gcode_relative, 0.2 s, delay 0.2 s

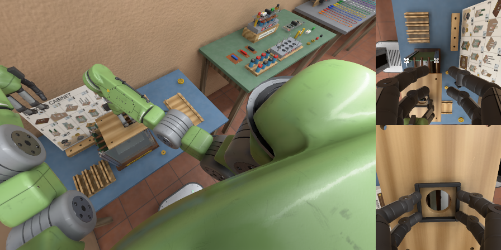R 565 2 1055, 0 -1 -100, -100 -2 0, 52, tips 18 -33 146, 18 35 146, -18 35 146, -18 -36 146. L 640 230 1249, 0 0 -100, 100 -1 0, 28, tips 19 22 146, 18 -22 147, -18 -22 147, -18 22 147. Base. Camera 90 -35 1671, 39 -27 -88, -56 -83 0

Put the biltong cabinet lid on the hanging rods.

T1 G91 G1 X-0.5 Y22.9 Z-2.4 A0.0 B0.0 C0.0 S37.3
T2 G91 G1 X0.0 Y0.4 Z-0.1
